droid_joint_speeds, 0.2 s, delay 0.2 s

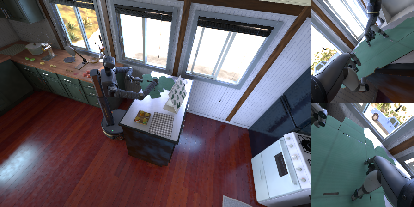R joints 80 21 -72 67 93 -66 -29, 636 -20 12, 1 1 -100, 33 94 1, 73, tips 13 -14 122, 14 104 124, 6 44 74, -10 40 66, -21 39 60. L joints 63 31 -79 141 8 -114 85, 447 81 21, 41 3 -91, -91 -7 -42, 25, tips 16 -19 107, 16 -74 108, 6 -44 74, -10 -40 66, -22 -39 59. Torso joints 611. Base. Camera 195 -1512 1327, 20 65 -73, 97 -25 4

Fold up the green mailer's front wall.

[0.00, 0.00, 0.00, 0.00, 0.00, 0.00, 0.00, 0.26, 0.000, 0.000, 0.000, 0.002, 0.008, -0.002, 0.000, 0.000, 0.000, 0.000, 0.000, 0.000, 0.000, 0.000, 0.000, -0.14, 0.08, -0.15, -0.08, -0.22, 0.19, 0.05, 0.75, 0.000, 0.000, 0.000, 0.000, 0.000, 0.000, 0.000, 0.000, 0.000, 0.000, 0.000, 0.000, 0.000, 0.000, 0.000, -0.001, 0.000, 0.000, 0.00]
